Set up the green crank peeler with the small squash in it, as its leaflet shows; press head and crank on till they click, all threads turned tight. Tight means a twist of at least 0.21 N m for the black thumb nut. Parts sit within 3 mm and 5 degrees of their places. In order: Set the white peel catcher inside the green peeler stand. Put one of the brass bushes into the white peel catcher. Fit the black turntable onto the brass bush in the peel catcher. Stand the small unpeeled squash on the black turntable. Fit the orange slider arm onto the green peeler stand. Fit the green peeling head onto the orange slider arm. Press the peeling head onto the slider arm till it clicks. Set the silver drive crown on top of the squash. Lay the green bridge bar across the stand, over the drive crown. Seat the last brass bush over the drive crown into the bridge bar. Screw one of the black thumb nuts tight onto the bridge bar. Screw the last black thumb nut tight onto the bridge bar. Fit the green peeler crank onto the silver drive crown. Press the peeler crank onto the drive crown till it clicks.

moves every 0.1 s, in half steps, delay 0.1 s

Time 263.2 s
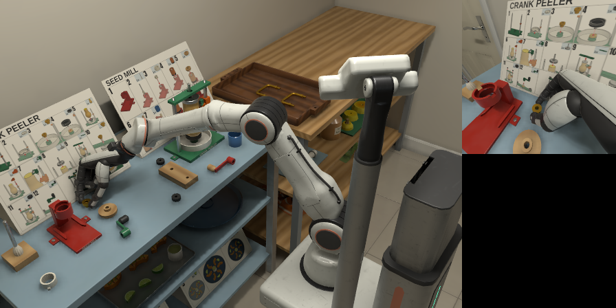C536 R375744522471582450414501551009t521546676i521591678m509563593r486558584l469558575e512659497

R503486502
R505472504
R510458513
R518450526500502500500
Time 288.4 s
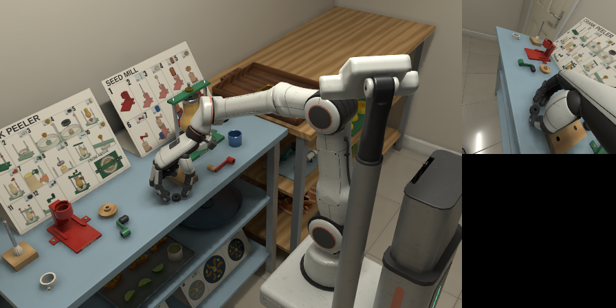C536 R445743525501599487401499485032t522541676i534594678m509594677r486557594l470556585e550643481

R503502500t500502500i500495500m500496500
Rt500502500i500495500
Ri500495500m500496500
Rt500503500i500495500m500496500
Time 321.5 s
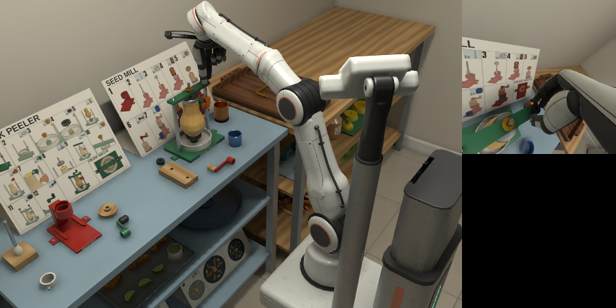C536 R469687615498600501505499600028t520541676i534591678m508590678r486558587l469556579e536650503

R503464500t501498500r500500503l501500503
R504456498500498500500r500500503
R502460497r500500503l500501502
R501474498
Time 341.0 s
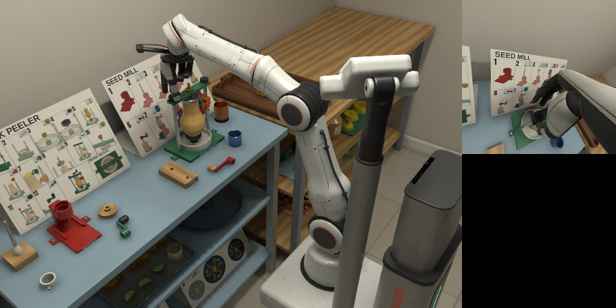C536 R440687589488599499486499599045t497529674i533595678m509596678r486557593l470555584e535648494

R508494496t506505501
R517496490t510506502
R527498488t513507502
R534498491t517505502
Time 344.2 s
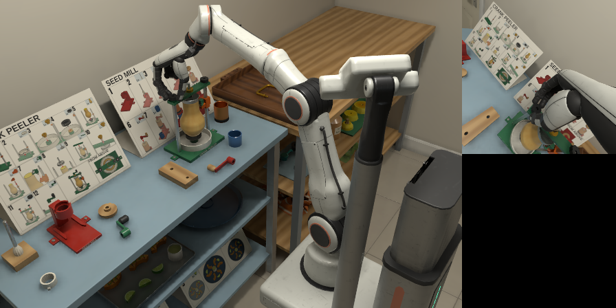C536 R443687585498600499407499537023t522544677i534588678m509588678r486557593l470555584e539648500

Rt502525493i498492497m500492496r500500497l500501498
Rt504538486i497486494m499486493r500500496l501500496
Rt504542483i497482493m499483492r500500496l501501496
R501498498500504500500r500500496l501501496
R500498500500514500500r500500496l501501496
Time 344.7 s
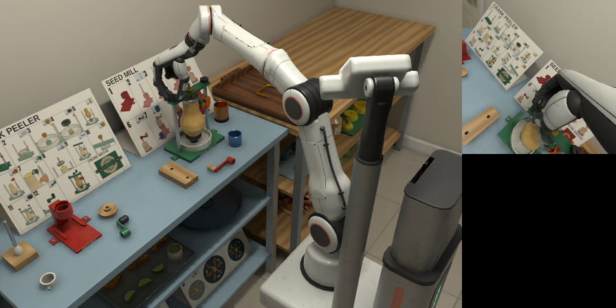C536 R444687585498600498407499537018t522547676i533586677m508586677r486557590l470556581e539648499

R500498500500528500500t504539484r500501496l500501497
R501498498502542501500r500501496l500501497
R501498498502550501500r499501496l500501497
R500498500501554498500
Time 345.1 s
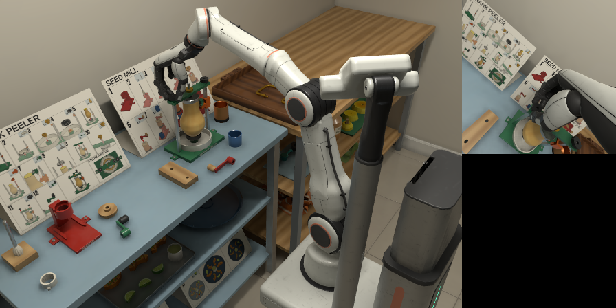C536 R444687585497600499419499559017t521548676i534586677m508586677r487558584l470558576e541646494

R500498500501552498500t505539484r499501497l500501497
R500498500503552500500
R502498501503552500500
R502498501501554498500r500502499l500501499
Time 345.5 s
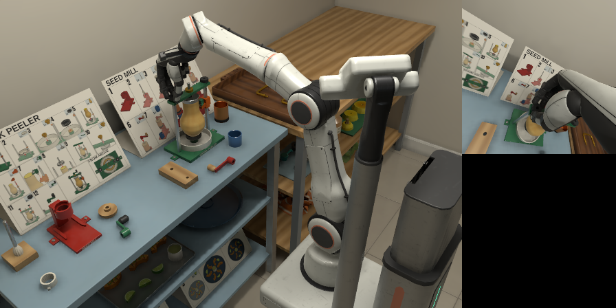C536 R443687585497600500444499583017t521548676i534586677m508586677r486558581l469559573e541646491

R502498501501554498500
R502498501501552498500
R502498501501552498500i496482493r499502499
R503496502500552497500
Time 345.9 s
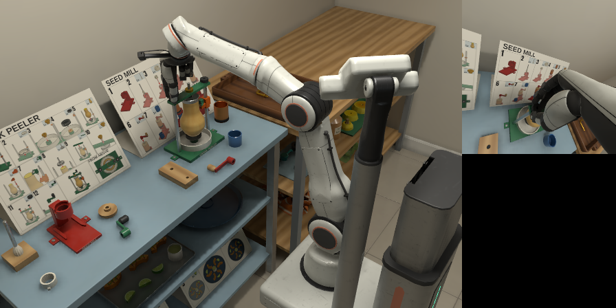C536 R443687585497600501481498598017t521548676i534586677m508586677r486560580l469560572e536647491

R503498502500548497500
R503498502500538497500
R504498501500524500500
R504498501500510500500
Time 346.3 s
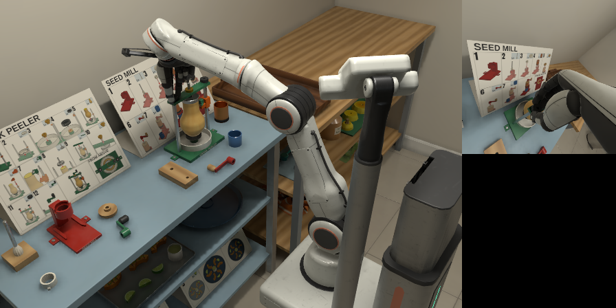C536 R443687585498600502516498599017t522547676i533586677m508586677r485561580l469560572e527651495

hold
hold
R506496502500508497500
R506496502500520500500
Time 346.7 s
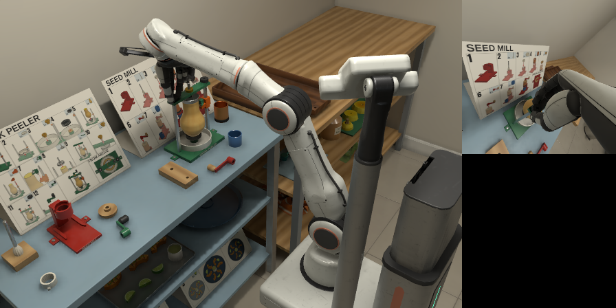C536 R443687585498600502520498598017t522548676i533586677m508586677r485561580l469560572e526651495

R504498501500530500500
R504496501500536500500
R505496504498532499500
R506498502498524499500
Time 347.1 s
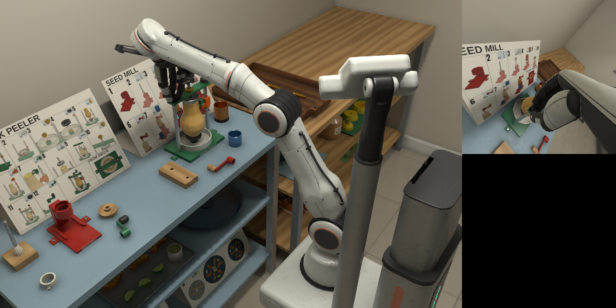C536 R443687585498600503539498592017t522548676i533587678m508586677r485561580l469560572e519655499

R506498502501512498500
R506498502501504498500
hold
hold
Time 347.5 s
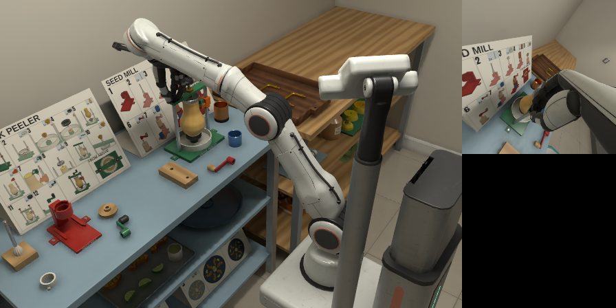C536 R443687585499600503549498587017t522548676i533587677m508586677r485561580l469560572e515659501

R506496502t501520494i499490497m500492497
Rt500501500i500499500m500499500
Rt500499500i500501500m500501500
R504498501t500499500i499502500m500502500
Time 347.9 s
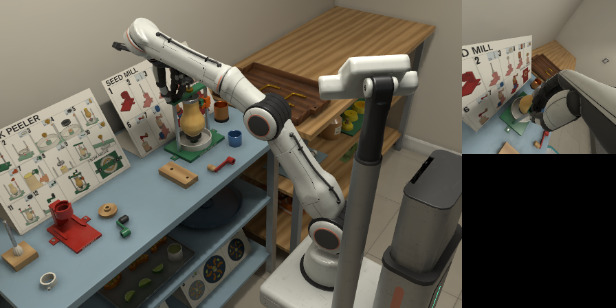C536 R443687585499600503549498587020t522545677i534587678m508586677r485561580l469560572e515659501

Rt500500499i499503499m500502499
Rt500499499i500503500m500503500
Rt499493499i500508500m500507500r500497504l501497503
Rt499492500i500506501r501496505l500498504
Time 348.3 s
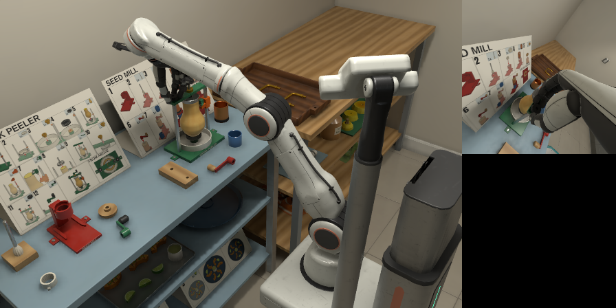C536 R443687585499600503549498587026t523543676i533591677m508589677r485561580l469560572e515659501

Rt499494500i500503500m501504501r500497510l501497508
Rt499499500l501499505
Rt500501500m501501501r500499505
Rr500500503l501500502
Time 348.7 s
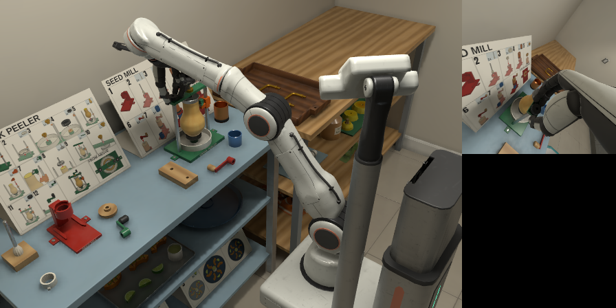C536 R443687585499600503549498587037t521537676i533595678m509595678r486557590l469556580e515659501

Rr500500503l500500502
Rr500500503l500500502
Rr500500502l500500503
R503498500500498500500t500498500i500502500m500502500
R503496500500492500500
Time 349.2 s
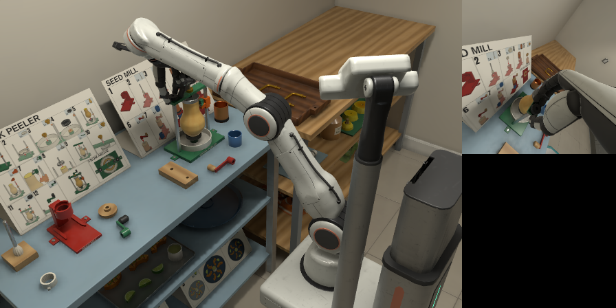C536 R443687585499600503549498587037t521537676i533595678m509595678r486557593l469556583e515659501

R503494500500480500500l501499501
R503494500500468500500
R503496500500460503500
R503496500500456503500
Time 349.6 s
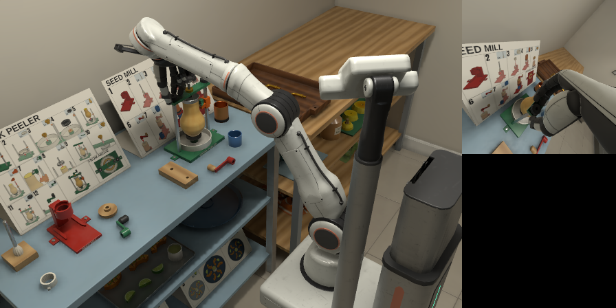C536 R443687585500600502533498595040t521535676i533597678m509597678r486557594l470555585e519656499

R506496499500452503500
R504496501500448503500
R503496500502446504500
R503496500503446502500
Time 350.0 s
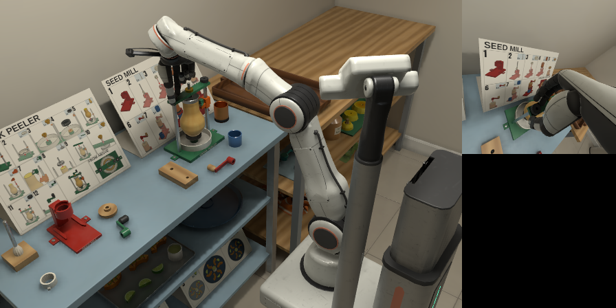C536 R443687585499600501490499599040t521535676i533597678m509597678r486557594l470555585e533648493

R504496498500448503500
R503494500500452503500
R504496501502458504500
R504496501500460503500
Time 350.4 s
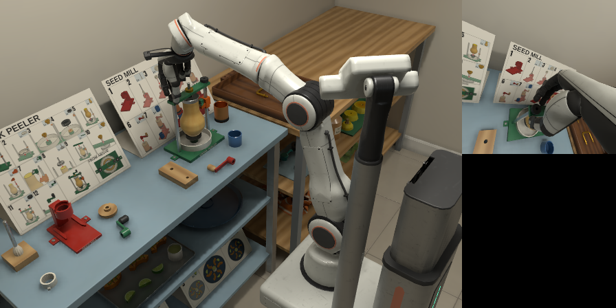C536 R443687585499600500458499591041t521535676i533597678m509597678r486557594l470555585e538646491

R504496501500462503500
R502496501500466503500
R503496500500466503500
R503498500500466503500
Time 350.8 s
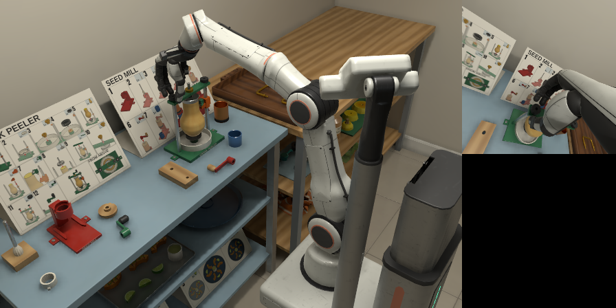C536 R443687585498600500435499576041t521535676i533597678m509597678r486557594l470555585e541646492

R504498501500466503500
R503498500499466502500
R503498500499466502500
R503498500500468500500
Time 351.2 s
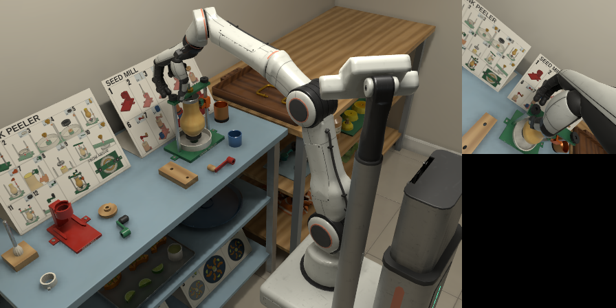C536 R443687585498600499417499556041t521535676i533597678m509597678r486557594l470555585e541647495

R503496500500472500500
R501498498499476502500
R501502498499484502500t500505500i500497500m500494500
R503504500
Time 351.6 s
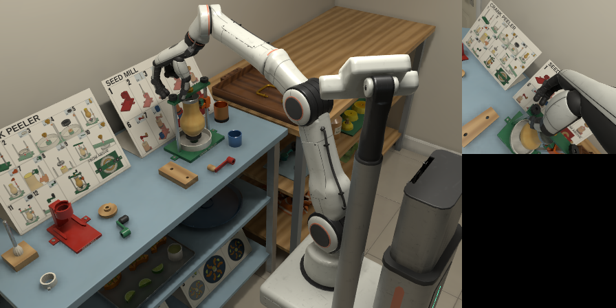C536 R443687585498600499407498538040t521535676i533597678m509597678r486557594l470555585e539648499

Ri500496500
R503500500t500504500i500496500m500494499
Rm500494500
Rt500503500i500496500
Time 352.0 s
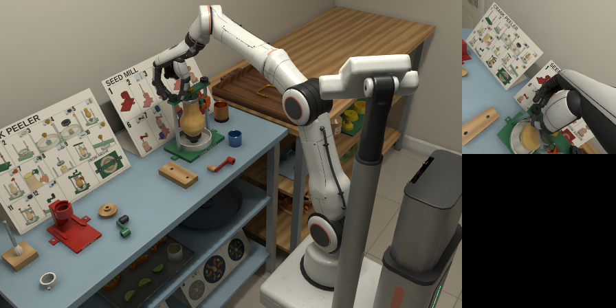C536 R443687585498600499407498537028t521541676i533592678m509589678r486557594l470555585e539648500

Rt500503500i500496500m500501500
Rt500504500
Rt500499500i500496500
Rt499500500i500501500m500499500
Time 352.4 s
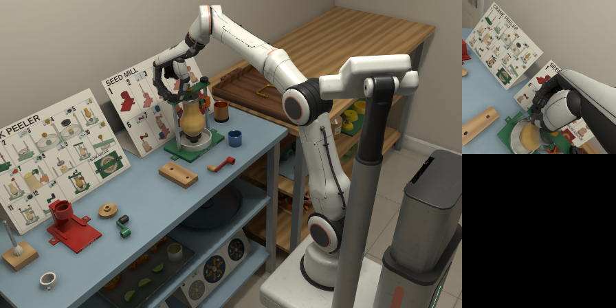C536 R444687585498600499407498537024t522543677i533588678m509589678r486557594l470555585e539648500

Rt501515496i499494498m499492497r500500498l500500498
Rt503529491i498488496m499486495r500500496l501500496
Rt503531489i498486496m499485494r500500496l501501496
Rt502527491i498488496m499488495r500500496l501501496
R501498498i498488496m499487495r500500496l501501496
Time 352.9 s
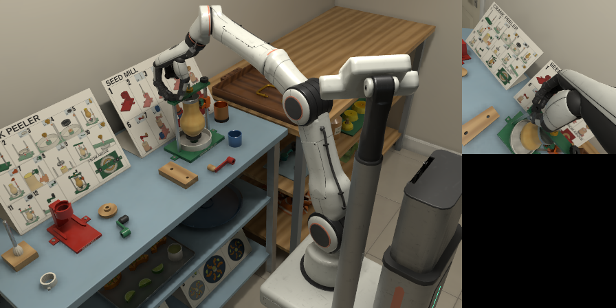C536 R444687585498600499407498537019t522546676i533586677m509586677r486557590l470556581e539648500

Rt503531489i498486495m499486494r500501496
Rt503530489r500501496l500501497
Rt502527491i498488496m500488495r500501496l500501497
Rt503531489i497486495m500487494r500501496l500501497
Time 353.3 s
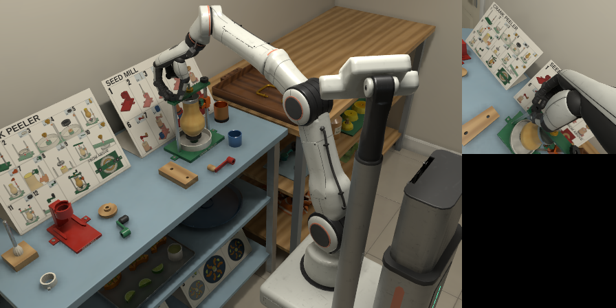C536 R444687585498600499407498537018t521546676i534586677m508585677r486557586l470557577e539648499

Rt503534486i497484494m500485493r500501496l500501497
R501498498500506500500t502528490i498487496m500489495l500501497
R501498498500516500500t503530488i498486495m500487494r499502498l500501498
R501498498500530500500t504534487i497484494m500485493l500501499
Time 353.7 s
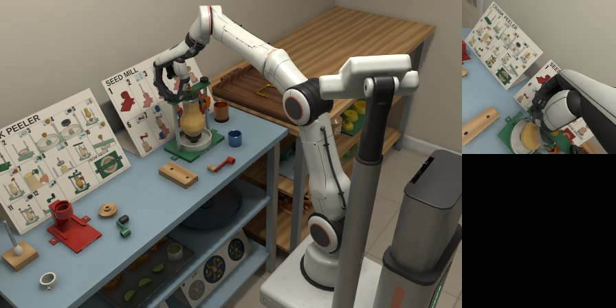C536 R444688585498600499408498539018t521547676i534586677m508585677r486558581l469558573e539648499

R501498498500542500500t505538484i496482493m500483492r499502499
R501498498501550498500r500502499
R502498497501552498500
R502498497501552498500t506537485
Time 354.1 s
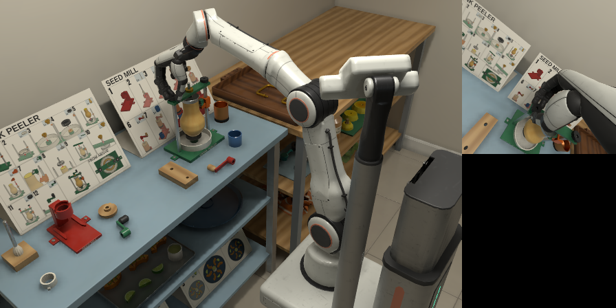C536 R444688585498600499423499564017t520547676i534586677m509585677r486560580l469559572e541646494

R502498497501552498500
R501498498501552498500
R501498498501554498500
R501498498501552498500
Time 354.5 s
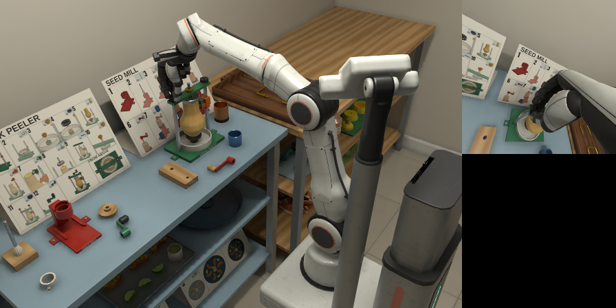C536 R444687585497600500454498589018t520547676i534586677m509586677r486561579l469559572e540646490

R501498498500552497500
R501496498500552497500
R501496498500552497500
R501496498498546499500
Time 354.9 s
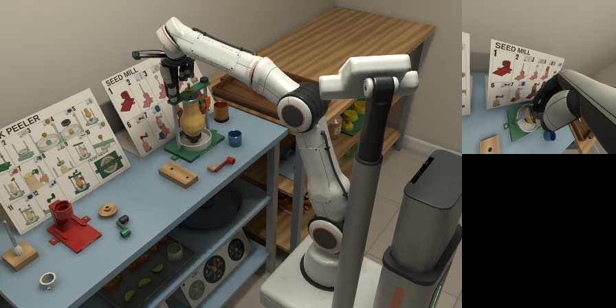C536 R443687585498600502492498600018t520547676i534586677m509586677r486561579l469559572e534648492

R503498500498534499500
R503498500498522499500t507537484
hold
hold
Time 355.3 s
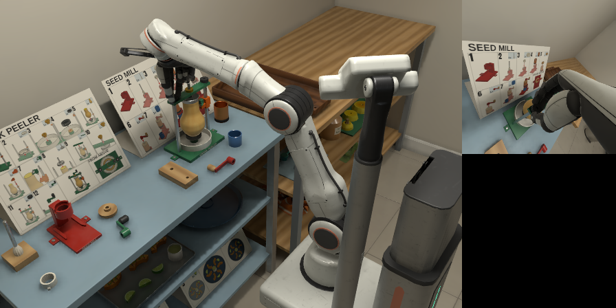C536 R443687585498600502520498598018t520547676i534586677m509586677r486561579l469559572e526651495

R503496500498508499500t507534487i497483494m499485493r499501499
R503496500500520500500t506530489i497485495m499487494
R501496498500530500500t506534487i496483494m499485493
R501498498498536499500t507537485i496481493m499483492
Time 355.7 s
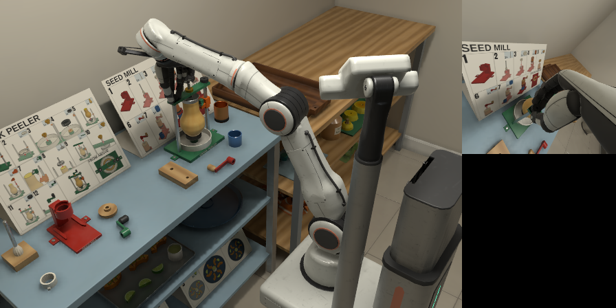C536 R443687585499600502527498596018t521547676i534586677m509586677r485561579l469560572e524653496

R503498500498532499500
R503498500498522499500
R503498500498512499500
hold
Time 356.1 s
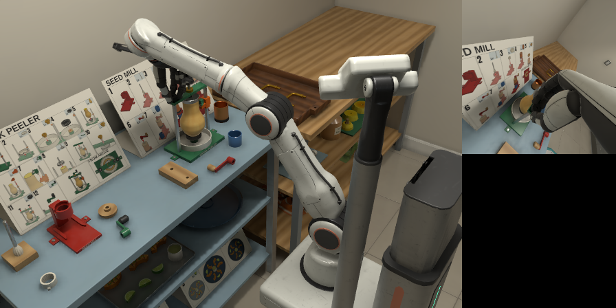C536 R443687585499600503548498588017t521547676i534586677m508585677r485561579l469560572e515658501

hold
Rt506534486i496482493m500485493
Rt505528490i497486495m500488495
Rt505526491m500489495
R504496501
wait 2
